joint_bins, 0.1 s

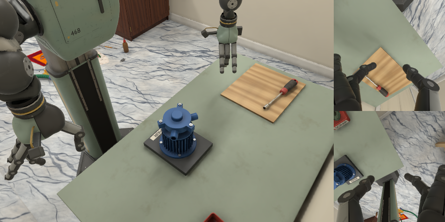R joints 151 51 -141 115 -77 31 -103, 459 -342 297, 1 0 -100, -42 -91 0, 69, tips 0 -44 145, 23 103 129, 0 43 146, -23 100 132. L joints 123 64 -124 116 -79 9 89, 462 366 168, 3 1 -100, -65 76 -1, 60, tips 0 40 145, 23 -102 129, 0 -38 146, -23 -102 130. Torso joints 745. Base. Camera 869 -401 761, -48 49 -73, 75 66 -5

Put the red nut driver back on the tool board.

128 128 128 128 128 128 128 141 128 128 128 128 128 128 128 128 128 128 128 128 128 128 128 129 128 128 129 123 128 128 128 128 128 128 128 128 128 128 128 128 128 128 128 128
